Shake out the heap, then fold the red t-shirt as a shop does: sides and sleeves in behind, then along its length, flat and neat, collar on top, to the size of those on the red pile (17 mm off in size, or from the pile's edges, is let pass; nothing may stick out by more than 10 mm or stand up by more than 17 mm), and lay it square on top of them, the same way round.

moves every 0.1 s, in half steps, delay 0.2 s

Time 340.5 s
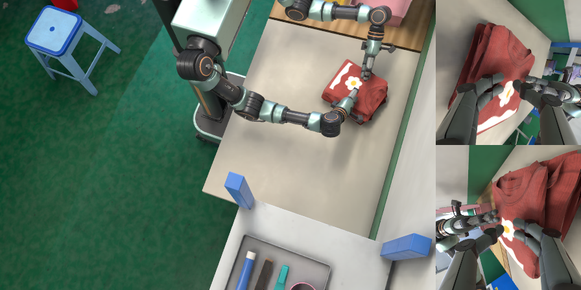C571 R571894417548553570469585457015t500484646i512516646m488516646e469876405 L584895437482567428484426435014t500516645i512485647m488484647e521870508

R484490514 L482490513i500501500
R486494512 L486494510
R491496507 L491496507
hold
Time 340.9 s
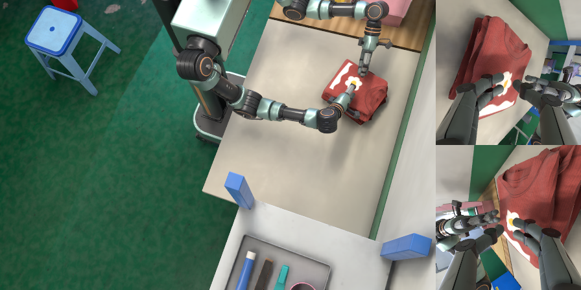C571 R568891419549553570470585457014t500484646i512515646m488515646e467877407 L581892439482567428484426435014t500516645i512485647m488485647e519872510

hold
hold
R493498505502498498500 L496498501
R486498510502494498500 L493498503
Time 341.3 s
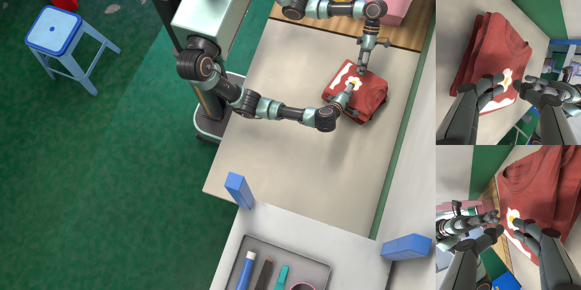C571 R567891420549553570470585457014t500484646i512515646m488515646e466878408 L580891440482567428484426435014t500516645i512485647m488485647e519872511

R477500517504488499500 L489500508
R472498524505484497500 L484500512
R465500527507480495500 L480500513
R463498528507480495500 L480500513
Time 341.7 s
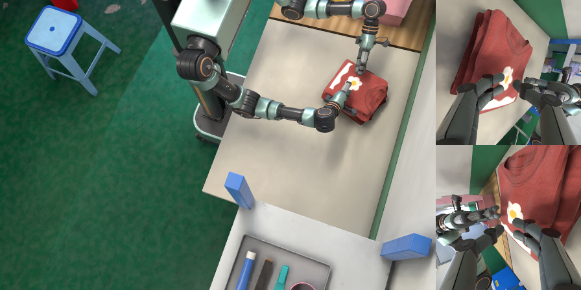C571 R564891423545550574473586457014t500484646i512515646m488515646e465878408 L578892441482567428484426435014t500516645i512485647m488485647e518873511

R463500528507480497500 L480502511
R467500527507482497500 L482500509
R477500518507486497500 L487500508
R484500512504490499500 L491502507
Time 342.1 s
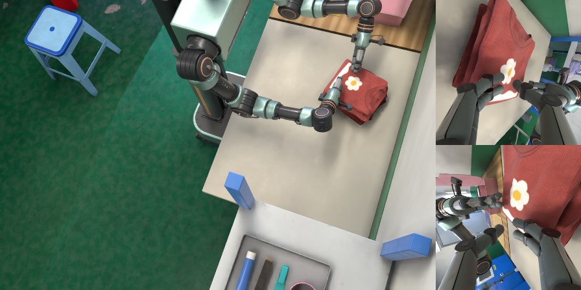C571 R556891429535546582482589458014t500484646i512515646m488515646e463879410 L575892444482567428484426435014t500516645i512485647m488485647e515875514

R491508505 L495508503
R496516501 L498516500
R498522502 L498522500
R498522500 L498522500
